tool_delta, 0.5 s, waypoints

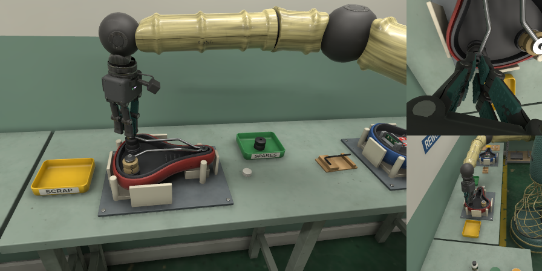R -178 388 596, -6 100 1, -35 -1 -94, 8. Camera 511, 3 56 83, 100 -5 0

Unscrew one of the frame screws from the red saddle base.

R502493498504499564510
